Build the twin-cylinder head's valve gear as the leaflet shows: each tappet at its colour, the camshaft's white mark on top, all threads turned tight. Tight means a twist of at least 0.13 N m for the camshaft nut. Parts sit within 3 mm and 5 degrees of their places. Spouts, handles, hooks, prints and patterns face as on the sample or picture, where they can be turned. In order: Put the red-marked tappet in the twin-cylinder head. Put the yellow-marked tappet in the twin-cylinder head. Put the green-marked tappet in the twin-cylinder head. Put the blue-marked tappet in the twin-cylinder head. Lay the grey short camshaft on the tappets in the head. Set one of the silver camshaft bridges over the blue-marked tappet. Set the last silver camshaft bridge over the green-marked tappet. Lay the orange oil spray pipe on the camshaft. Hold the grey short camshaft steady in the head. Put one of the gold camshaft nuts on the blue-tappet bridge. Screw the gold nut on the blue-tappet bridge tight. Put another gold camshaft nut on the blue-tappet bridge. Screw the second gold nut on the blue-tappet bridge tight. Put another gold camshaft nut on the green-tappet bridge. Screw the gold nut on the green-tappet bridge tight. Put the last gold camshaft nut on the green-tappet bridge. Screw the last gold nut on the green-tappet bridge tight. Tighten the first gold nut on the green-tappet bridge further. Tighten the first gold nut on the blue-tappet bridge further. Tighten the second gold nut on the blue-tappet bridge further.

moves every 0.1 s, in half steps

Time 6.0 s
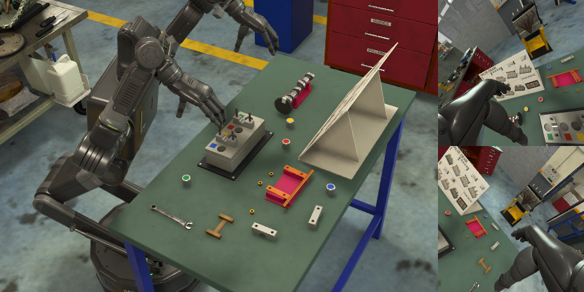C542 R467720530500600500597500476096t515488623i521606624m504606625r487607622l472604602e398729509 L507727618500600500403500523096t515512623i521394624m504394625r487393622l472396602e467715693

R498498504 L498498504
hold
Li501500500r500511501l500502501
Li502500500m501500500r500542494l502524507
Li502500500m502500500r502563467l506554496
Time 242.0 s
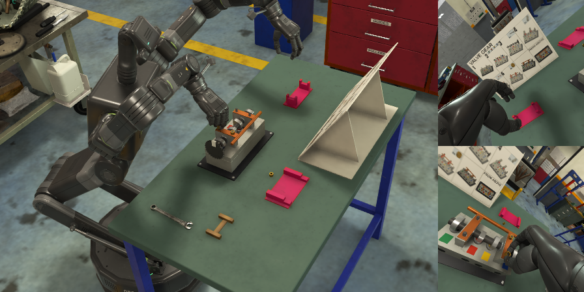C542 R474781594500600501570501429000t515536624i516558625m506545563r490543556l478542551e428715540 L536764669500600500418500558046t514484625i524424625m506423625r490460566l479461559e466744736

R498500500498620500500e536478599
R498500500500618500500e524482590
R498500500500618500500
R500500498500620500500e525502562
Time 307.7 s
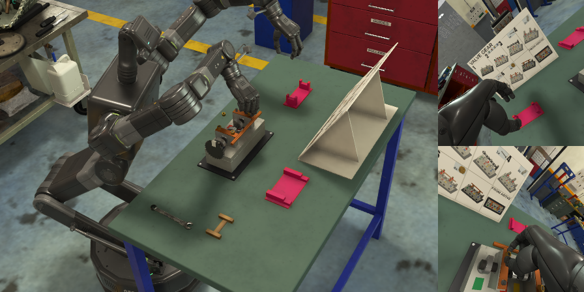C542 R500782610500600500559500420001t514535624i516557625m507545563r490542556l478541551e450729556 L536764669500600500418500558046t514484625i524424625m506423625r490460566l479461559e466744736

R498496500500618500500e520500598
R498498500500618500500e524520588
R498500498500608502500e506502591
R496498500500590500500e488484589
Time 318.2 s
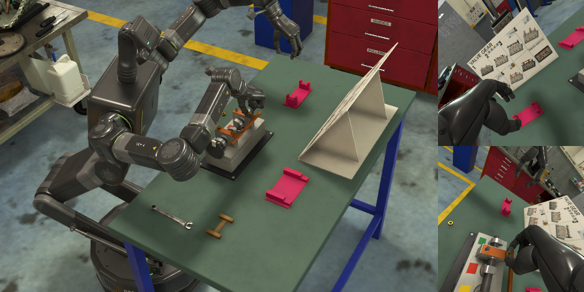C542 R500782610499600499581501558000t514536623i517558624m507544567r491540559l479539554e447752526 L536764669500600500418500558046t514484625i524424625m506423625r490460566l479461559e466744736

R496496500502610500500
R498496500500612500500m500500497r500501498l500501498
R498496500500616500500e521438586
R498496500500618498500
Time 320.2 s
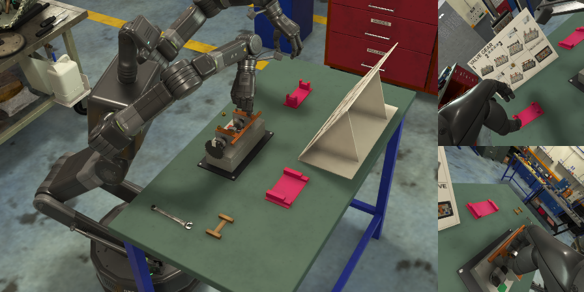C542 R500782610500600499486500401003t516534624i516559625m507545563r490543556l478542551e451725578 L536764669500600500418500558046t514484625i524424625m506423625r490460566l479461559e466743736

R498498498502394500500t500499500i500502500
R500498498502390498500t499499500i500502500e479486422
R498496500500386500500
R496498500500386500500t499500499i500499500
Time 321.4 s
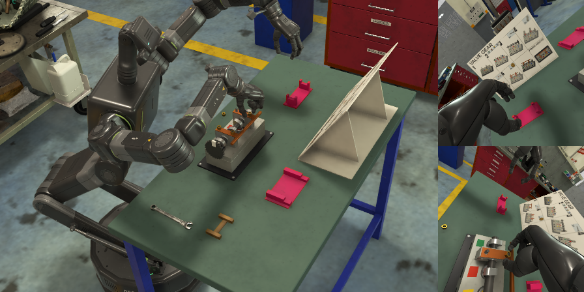C542 R500781610500600499576501565010t515529624i516564626m506544572r490539563l479539557e445748526 L536764669500600500418500558046t514484625i524424625m506423625r490460566l479461559e466744736

R500500498502398500500m500500502l500500502e545604512
R498502498500394500500m500500502
R496500500500396500500r500501501l500500502
R496496502502408500500r500501501
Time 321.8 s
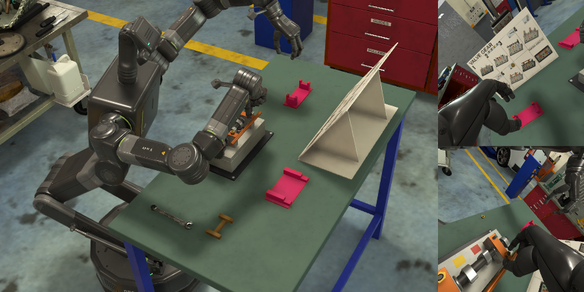C542 R500782610499600500512500599010t515529624i516564626m506544574r490539565l478539559e454764532 L536764669500600500418500558046t514484625i524424625m506423625r490460566l479461559e466744736

R496498500502430500500r500501501
R498498498500464498500i500501500
hold
R496498498500498500500
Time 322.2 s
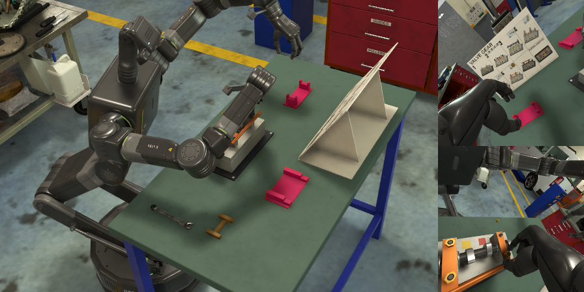C542 R500782610500600500480500598010t515529624i516565626m506544574r490540566l478539560e458766538 L536764669500600500418500558046t514484625i524424625m506423625r490460566l479461559e466744736

Ri499500500
hold
Rt500505500i500495500
R498498500498504500500i501494500
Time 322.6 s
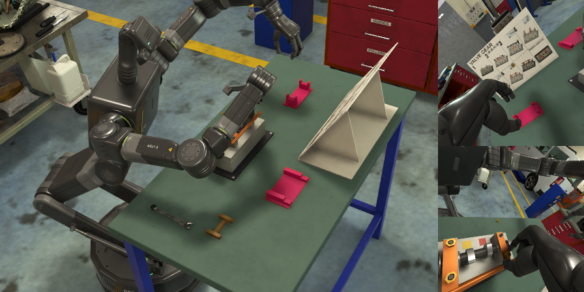C542 R500782610499600500479499598009t515530625i515564626m506544574r490540566l478539560e458766539 L536764669500600500418500558046t514484625i524424625m506423625r490460566l479461559e466744736

R498498498498506500500t500505500i501494500
R498498498500508498500t500504499i501495499
R498498498500512498500t500508497i501491497m500500498r500500498l501501498e491494487
R496498498500522500500t500508497m500500497r500500497
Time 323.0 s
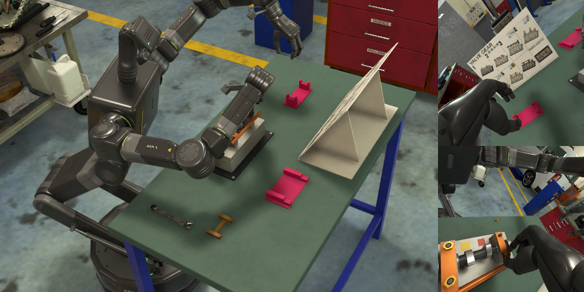C542 R500782610500600500485500599003t515534624i516559626m506544574r490540565l479539559e457765537 L536764669500600500418500558046t514484625i524424625m506423625r490460566l479461559e466744736

R496498498500538500500t501509497i501491497m500500497l501500497
R498498498500560500500t502510497i502491497m500500497r500500497l501500497
R498498498500578500500t502508498i501493498m500500497r500500497
R496498498500592498500i501494498m500500497r500500497l500500498e463462459
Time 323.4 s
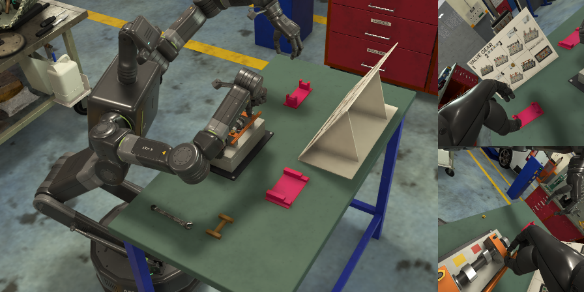C542 R500782610499600499526501597001t515535624i516558625m507544570r490540561l479539556e453763530 L536764669500600500418500558046t514484625i524424625m506423625r490460566l479461559e466744736

R496498498500602498500i501493498m500500497r500500497l500500498
R496496498500606500500i501494498m500500497l500500498
R496498500502606500500t502508498i501491497m500500497r500501498l500501498
R496498500502608500500t502509498i501490497m500500497
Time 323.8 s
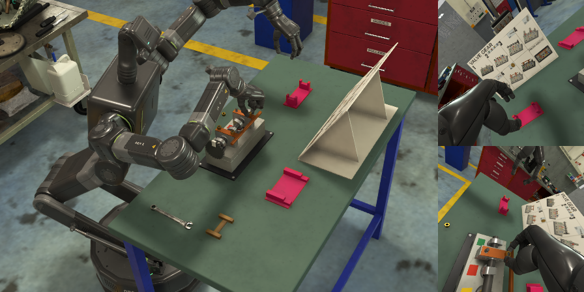C542 R500782610499600500585501553001t515536624i516558625m507544566r490540559l479540553e447751527 L536764669500600500418500558046t514484625i524424625m506423625r490460566l479461559e466744736

R496496500500610500500t503511497i502488496r500501498l500501499e506430551
R498498500500614500500t503512496i502487495m500501498r499501498l500501499
R498498500498618500500t503510497i502489496l500501499
R496498500498618500500t503509497i501491497r499501499l500501499e525452601
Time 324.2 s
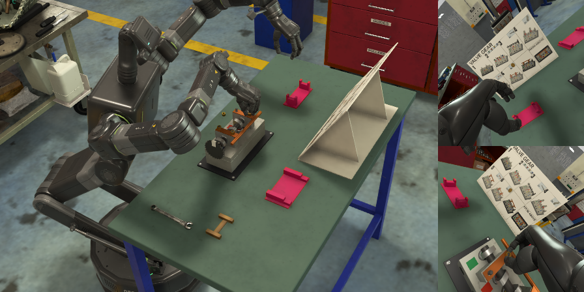C542 R500782610500600501597500475001t514535624i516557625m507545563r490541557l478541552e450738540 L536764669500600500418500558046t514484625i524424625m506423625r490460566l479461559e466744736

R496498500498618500500t503508498i501493498r500502499e508436611
R496498500500616500500e491426622
R498496500500618500500e498454618
R498496500500618500500t503507498i501494498e526512595
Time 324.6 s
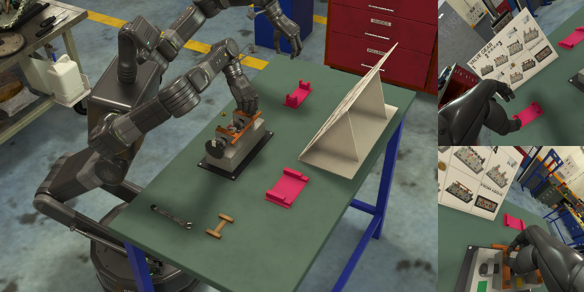C542 R500782610501600500545500411001t515535624i516558625m507545563r490543556l478542551e450726564 L536764669500600500418500558046t514484625i524424625m506423625r490460566l479461559e466744736

R498498498500616502500t503504499i500497499r500500501e520516590
R496500498500604502500m500499502r500499502l501499502e498494592
R496498500500586500500m500499503r500499503e486484587
R496496500500552500500t503508498i501495499e489492555
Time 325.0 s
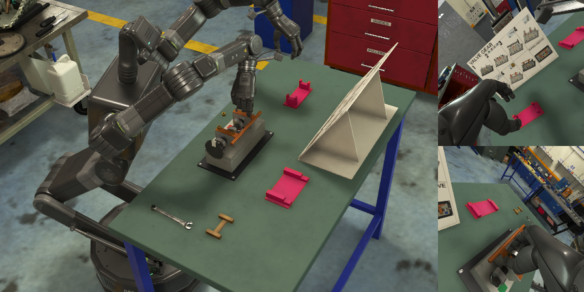C542 R500782610500600499471500404002t515534624i516558625m507544565r490542558l479541553e450726581 L536764669500600500418500558046t514484625i524424625m506423625r490460566l479461559e466744736

R498496500502520500500t502509497i501494498m499500500r499500500
Rt501507498i501494498m500501499r500500499l500500499
R498498498500500500500t500504499i500496499
Ri500497499m500500501r500500501l500500501
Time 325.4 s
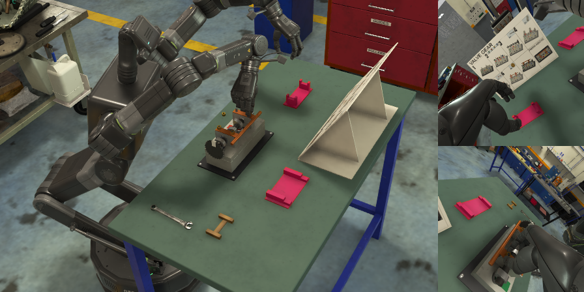C542 R500782610500600500463500407002t516535624i516558625m507545565r490542558l478541552e450725584 L536764669500600500418500558046t514484625i524424625m506423625r490460566l479461559e466744736

R496498500500488500500t500502500i500499500m500499501r500500501l500500501
R496496498500472500500t501500500i501500500e502500480
R496498498500444500500t500499500i500501500e510508451
R496500498500416502500t500498500i500501500m500500499e519522423
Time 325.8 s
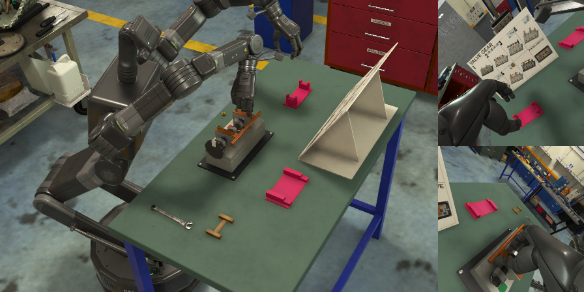C542 R500782610500600499483499401003t516534625i516559626m507544566r490542559l478541553e450725579 L536764669500600500418500558046t514484625i524424625m506423625r490460566l479461559e466744736

R498498498502396500500t500498500i499503500e510518411
R498496498502390498500t500497499i499503499e483490416
R498496498502386498500
R496496500500386500500i500502500e474498407
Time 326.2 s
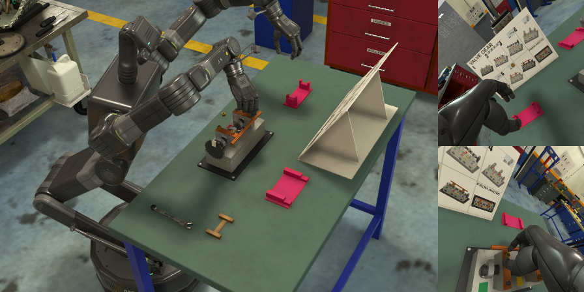C542 R500781610500600500559500419007t516531624i515562625m507544565r490542559l478541553e449725560 L536764669500600500418500558046t514484625i524424625m506423625r490460566l479461559e466744736

R496500500500386502500m500500502r500500502l500500502
R498500498500386500500t500500501m500500504r500500503l500500503
R498500496500386500500r500501503
R498500498500386500500t499500500r500500502
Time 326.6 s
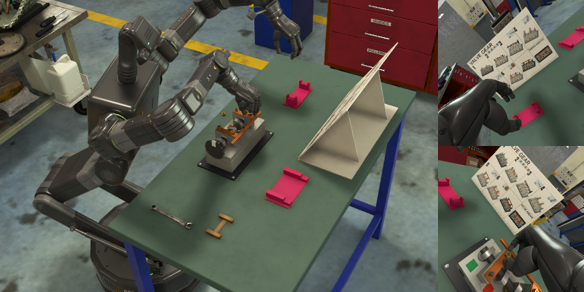C542 R500782610500600500599500489009t516530624i516563625m507544568r490542561l478541556e445732538 L536764669500600500418500558046t514484625i524424625m506423625r490460566l479461559e466744736

R498498498502390500500t499500500m500500502r500500502l500500502
R498498498502396500500m500500502e497568444
R500498498502398502500r500500502
R500498502500400502500m499500502e531594489
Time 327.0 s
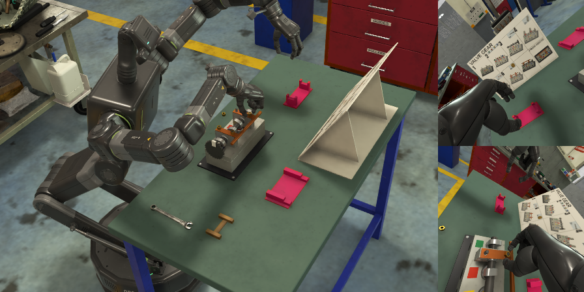C542 R500781610500600500578500562009t515530624i516563625m507544570r490542564l478541558e445747526 L536764669500600500418500558046t514484625i524424625m506423625r490460566l479461559e466743736

R500502500500400500500m499500502r500499501l501499501e545604510
R500502498500396500500m500500502r500499501
R498498498502394500500i499500500m500500502
R496496500502404500500m500500502r500499501l500499501
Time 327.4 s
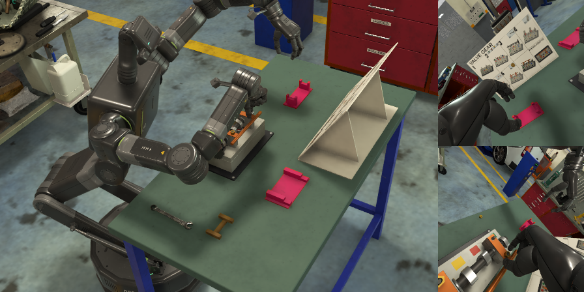C542 R500782610499600500515500599009t515530624i515564625m506544573r490541565l479540559e454763531 L536764669500600500418500558046t514484625i524424625m506423625r490460566l479461559e466744736

R496498500500424500500
R496498500500456500500m500500501
hold
Rl501500500
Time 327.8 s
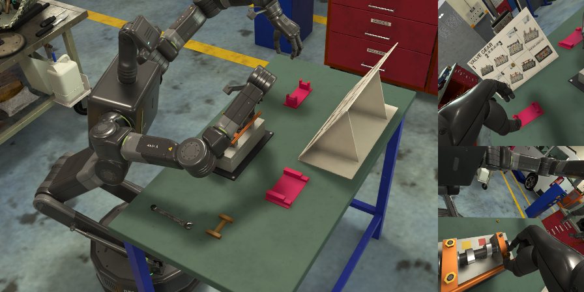C542 R500782610499600500479499598009t515530624i515564625m506543574r490540566l478539560e458765539 L536764669500600500418500558046t514484625i524424625m506423625r490460566l479461559e466744736

hold
hold
Rt500501500i500499500
R498500500500502498500t500505500i501495500
R498500498500504498500t500503500i500496500
